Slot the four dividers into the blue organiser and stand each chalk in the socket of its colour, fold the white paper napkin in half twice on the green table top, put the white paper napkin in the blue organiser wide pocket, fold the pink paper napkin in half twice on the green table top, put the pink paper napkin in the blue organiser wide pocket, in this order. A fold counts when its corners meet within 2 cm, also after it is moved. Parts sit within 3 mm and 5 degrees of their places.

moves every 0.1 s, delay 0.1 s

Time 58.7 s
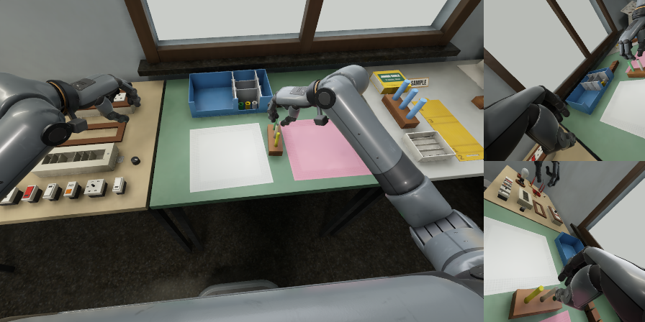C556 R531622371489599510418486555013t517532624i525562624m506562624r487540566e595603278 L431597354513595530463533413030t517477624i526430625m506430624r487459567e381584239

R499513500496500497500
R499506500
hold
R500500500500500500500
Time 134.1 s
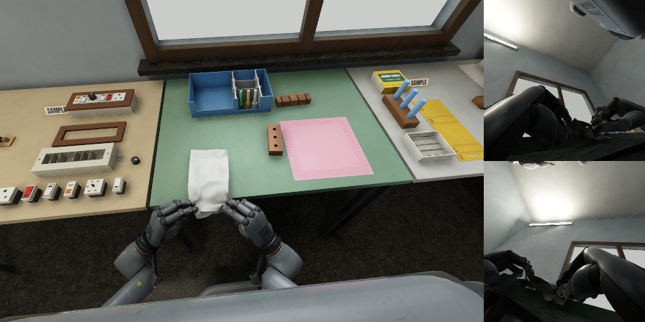C556 R492646309423512563496401515000t515538625i524550625m506550625r487542560e578618221 L469644306584509553502598480009t517466623i525441625m506441624r487459562e413613212

hold
hold
Lt500501500
hold
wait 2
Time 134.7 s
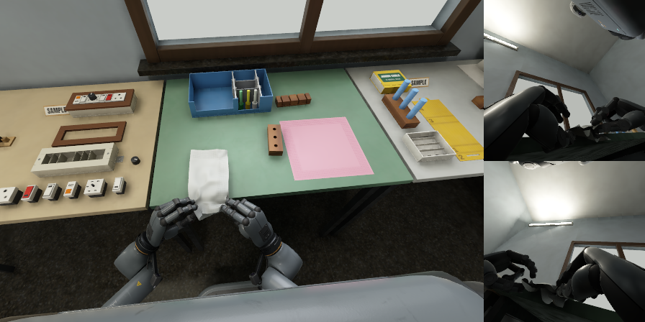C556 R492646309423512563496401515000t515538625i524550625m506550625r487542560e578618221 L469644306584509553502598480026t517474624i525432625m506432625r487460567e413613212

hold
L497500497
L491500493500498500500
L487500490500496501500
L486500489500495501500
L490500492500496500500
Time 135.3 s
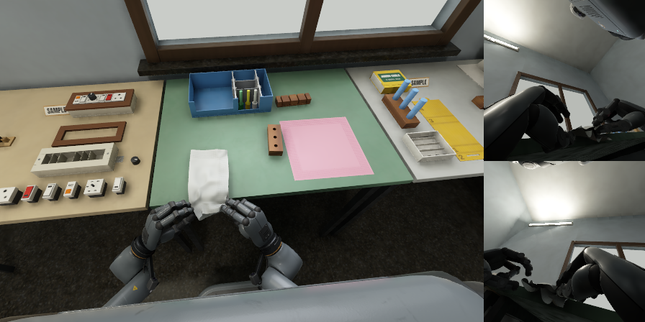C556 R492646309423512563496401515000t515538625i524550625m506550625r487542560e578618221 L466644304583510555502598480026t517475624i525432625m506432625r487460567e412612209

L495500496
hold
hold
hold
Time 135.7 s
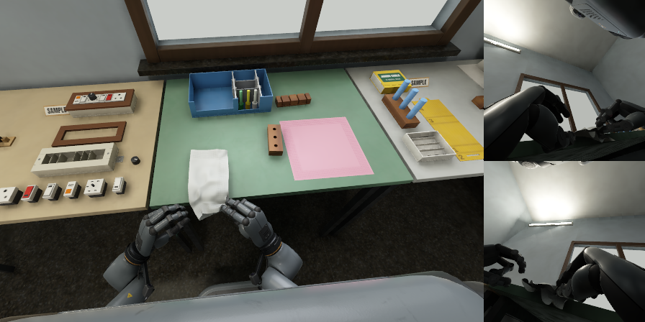C556 R492646309423512563496401515000t515538625i524550625m506550625r487542560e578618221 L463644302581510558503598480026t517475624i525432625m506432625r487460567e412610206

L507501502t500494500i499505500m500506500
L512502505i499510500
L515503506i500505500m500506500
L515503505t500495500i499506500m500506500
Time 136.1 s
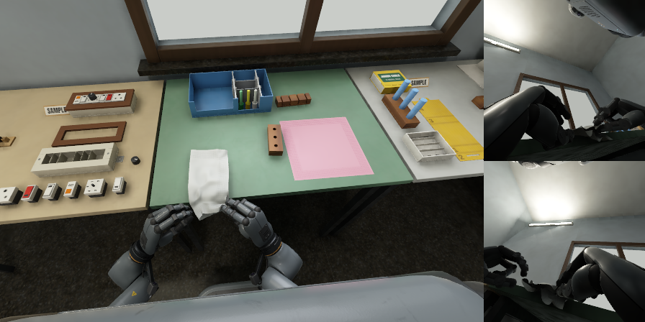C556 R492646309423512563496401515000t515538625i524550625m506550625r487542560e578618221 L466645303581509558503598480016t517470624i525438625m506437625r487460567e413611207

L513502504t500495500
L510501503t500499500i500501500m500501500
L505501502t500495499i500503499m500503499r500500498
Lt500498500i500501500m500501500r500499500
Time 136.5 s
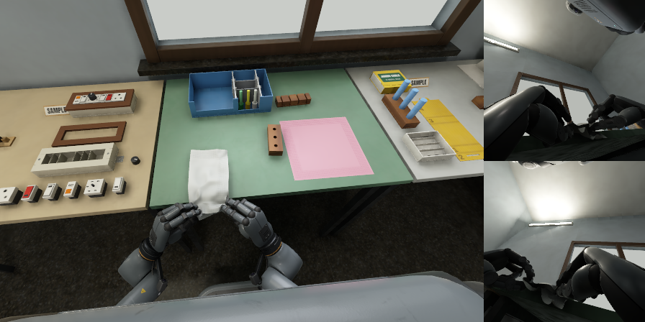C556 R492646309423512563496401515000t515538625i524550625m506550625r487542560e578618221 L471646305581509558503598480008t517466624i525441625m506441625r487460567e416613209

Lm500501500
Lt500498500i500501500m500502500
Lt500496499i500503499m500503499r500500498
Lt500497499r500500497
Li500501500
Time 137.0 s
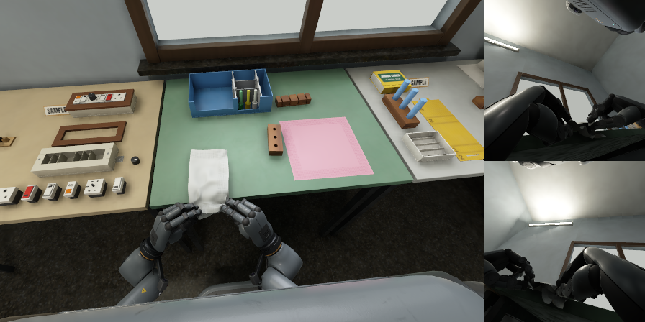C556 R492646309423512563496401515000t515538625i524550625m506550625r487542560e578618221 L471646305581509558503598480002t517462623i524444624m506444625r487459566e416613209

Lt500501500r500500498
hold
Lr500501500
Lt500499500r500500501
Lt500496499i500502499m500501499r500500499
Lr500499498
Lm500502500r500500497
Lr500499498
L499499500500503500500r500500498
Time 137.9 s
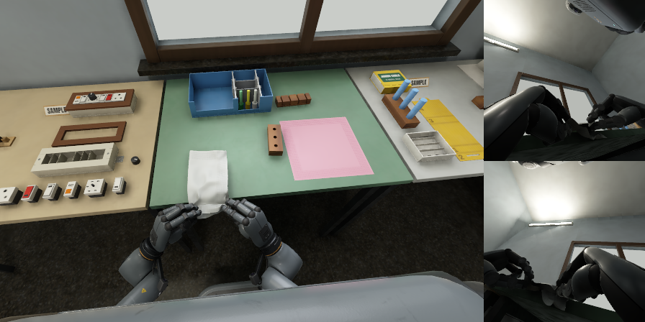C556 R492646309423512563496401515000t515538625i524550625m506550625r487542560e578618221 L471646305581510558503598480000t517461623i524445624m506445624r487459561e416613209

L497499500500506499500
L495499500500507499500r500500499
L495499500500507499500
L496499499500507498500
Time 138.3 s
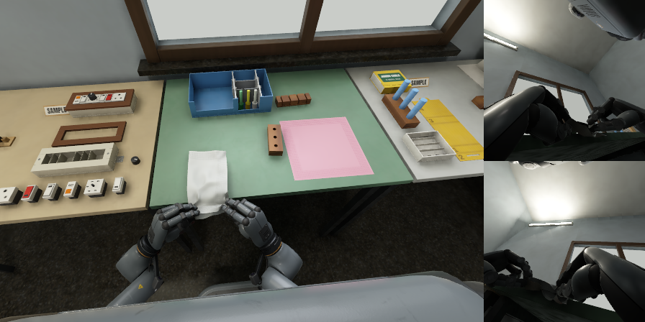C556 R492646309423512563496401515000t515538625i524550625m506550625r487542560e578618221 L470645305585509552502598480000t517461623i524445624m506446624r487459560e413613212

L496499500501507498500
L496499500501508499500
L496499500500507499500
L497500500500504499500
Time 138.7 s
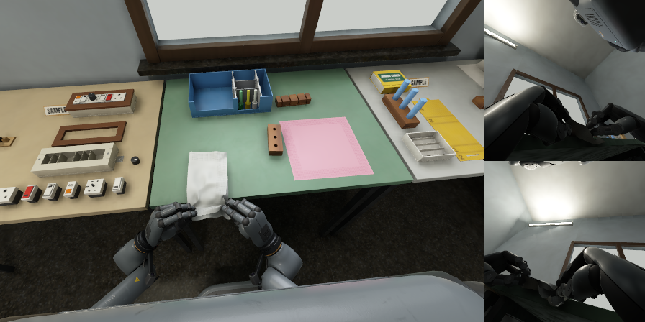C556 R492646309423512563496401515000t515538625i524550625m506550625r487542560e578618221 L468645304591506542502598480000t517461623i524445624m506446625r487459560e411613217

hold
hold
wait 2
R501500498 L500500500500501500500
R502500496
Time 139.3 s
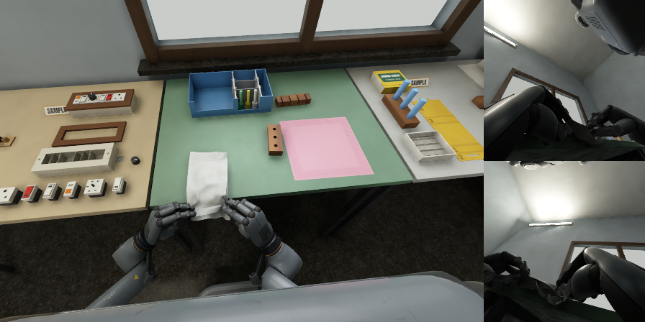C556 R492646309423512563496401515000t515538625i524550625m506550625r487542560e578618221 L468645304591506540503598480000t517461623i524445624m506446625r487459560e410613218

R502500494 L499500500500502500500
R502500495 L498500500500503499500
R502500495 L498500500500504499500
R502500495 L498500501500505499500
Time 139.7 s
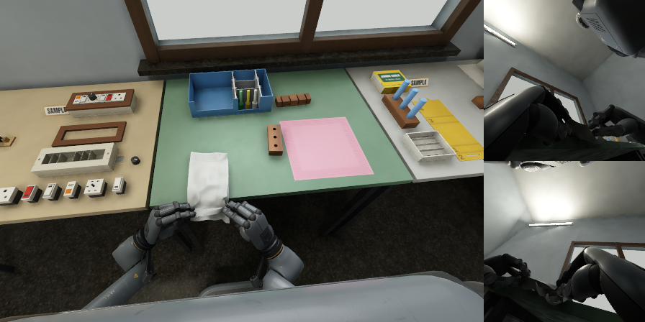C556 R493646307423512563496401515000t515538625i524550625m506550625r487542560e578617220 L467645304593505537503598480000t517461623i524445624m506446625r487459560e409613220

R502500496 L498500501500505499500
R502500497 L498500501500504499500
L498500500500503500500
hold
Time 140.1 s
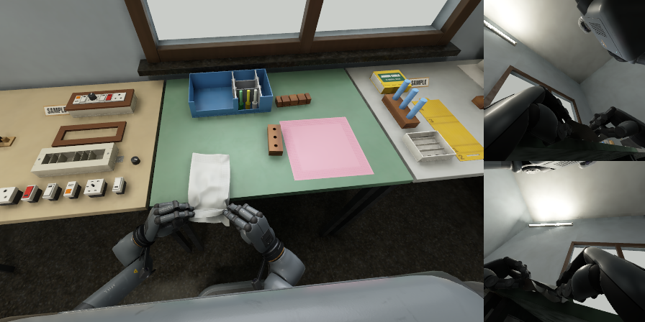C556 R494646305423512563496401515000t515538625i524550625m506550625r487542560e579617219 L467645304595504531503598480000t517461623i524445624m506446625r487459560e409613223

L500500500500500500500
Lm500501499
hold
hold
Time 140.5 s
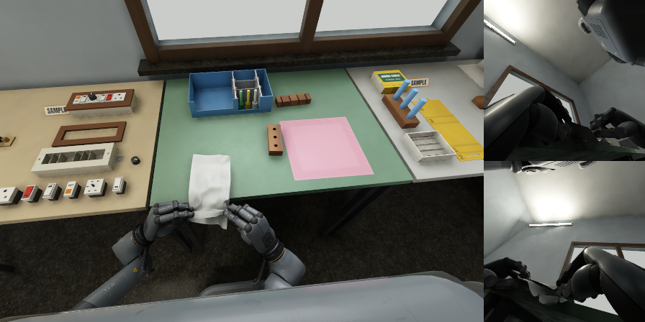C556 R494646305423512563496401515000t515538625i524550625m506550625r487542560e579616218 L467645304595504530502598480000t517460623i524445624m506447624r487459560e408613224

Li500501500m500499500
Lt500507501i501492501m500491501r500500502
Lt500523502i502480502m500477502r500501505
Lt500532501i502475501m500473501r500500506
Lt500526500i502476500m500479500r500501505
Lt500515499m500486499
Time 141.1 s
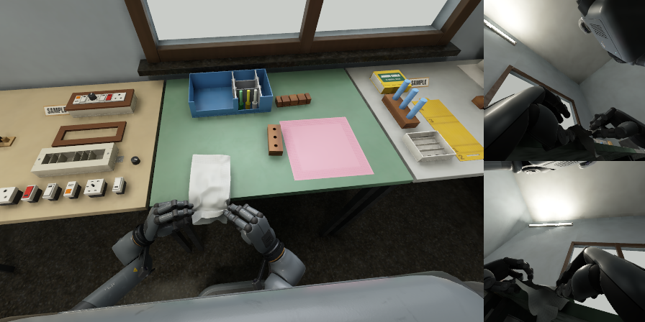C556 R494646305423512563496401515000t515538625i524550625m506550625r487542560e579616218 L467645304595504530502598480035t517479625i526428626m506427626r487459564e408613224

hold
hold
hold
hold
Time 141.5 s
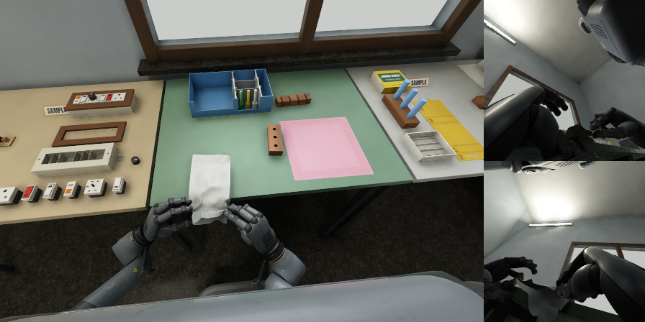C556 R494646305423512563496401515000t515538625i524550625m506550625r487542560e579616218 L467645304595504530502598480063t517493624i527414625m506413625r487460567e408613224

hold
L499500499
hold
hold
L497499499
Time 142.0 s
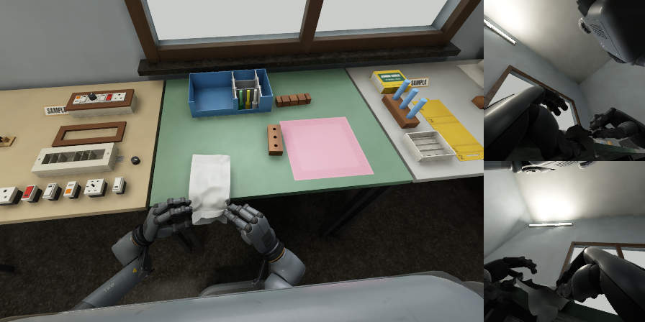C556 R494646305423512563496401515000t515538625i524550625m506550625r487542560e579616218 L466645304595504530502598480064t517493624i527414625m506413625r487460567e408613224

L485498496499500500500
L474494494496498500500
L475483496489494502500
L483472501483491503500
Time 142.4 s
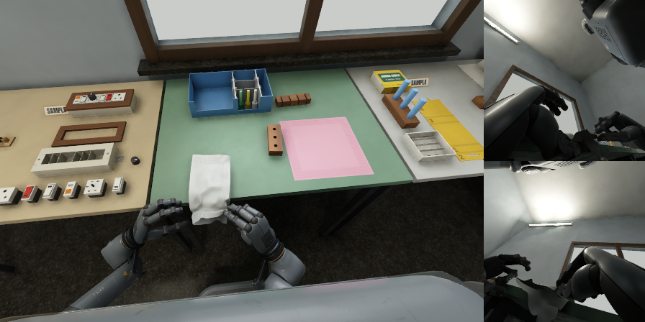C556 R494646305423512563496401515000t515538625i524550625m506550625r487542560e579616218 L459643302595506532502597476064t517493624i527414625m506413625r487460567e406611221

L491467505480491505500
L498467510480492507500
L508471519483494512500
L518477526487496518500
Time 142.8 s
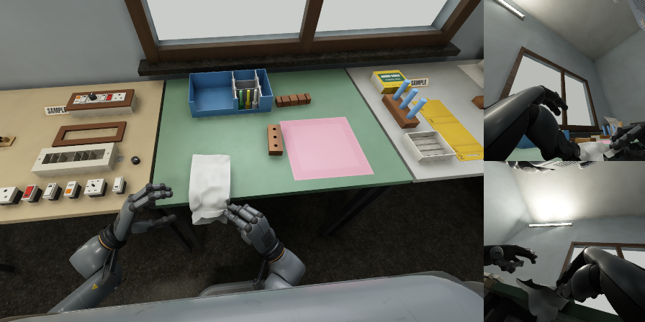C556 R494646305423512563497401515000t515538625i524550625m506550625r487542560e579617219 L456630306589525538498586449064t517493624i527414625m506413625r487460567e397598206

L526482532492499523500
L532487536495502525500
L535490538496502525500
L536493537496501525500
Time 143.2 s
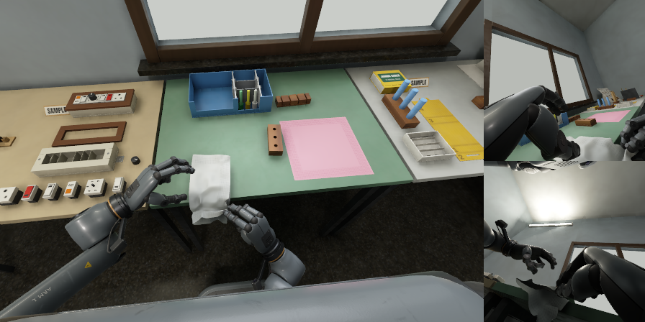C556 R494646305423512563496401515000t515538625i524550625m506550625r487542560e579617219 L467625319575557533471574439064t517493624i527414625m506413625r487460567e389592212

L535497536497500525500
L534502535497499525500
L533507534497497524500e498479577
L531511532497497523500e508480575
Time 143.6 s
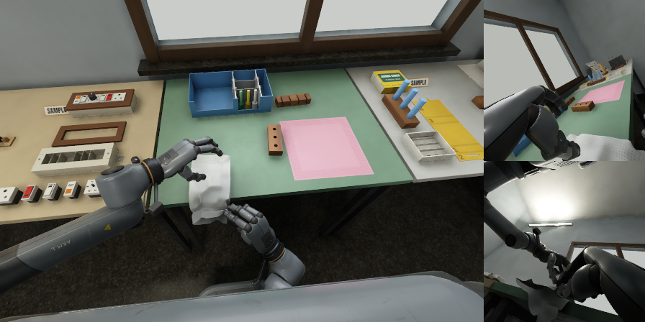C556 R494646305423512563496401515000t515538625i524550625m506550625r487542560e579617218 L481626334550582530448555435064t517493624i527414625m506413625r487460567e383587239

L526516526496498519500e515487562
L519519520497498515500e517495545
L511519511499499509500
L505517504
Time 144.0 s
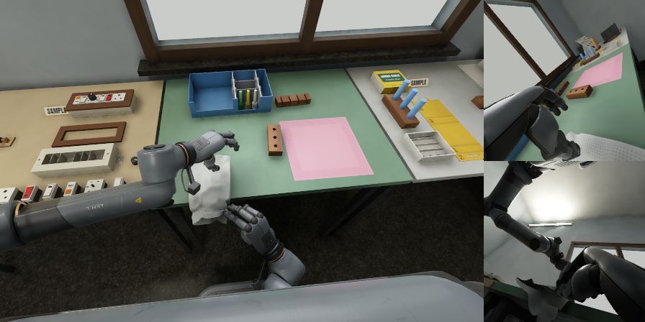C556 R494646305423512563496401515000t515538625i524550625m506550625r487542560e579616218 L490634344526593527438537431064t517493624i527414625m506413625r487460567e388582265

L501513500
L500508499500500500500
L500505500
L500504501
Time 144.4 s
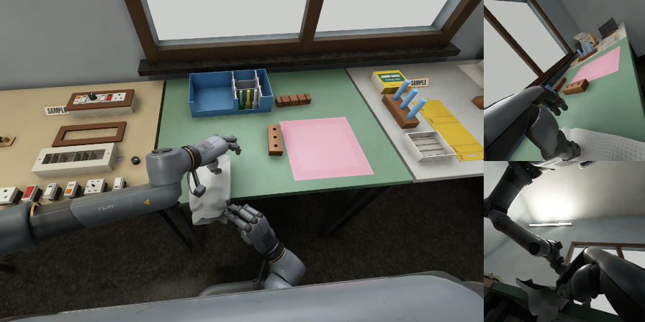C556 R494646305423512563496401515000t515538625i524550625m506550625r487542560e579617219 L490639344525593527437537431064t517493624i527414625m506413625r487460567e390585266

hold
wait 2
L500502500
R500500499
R501501496
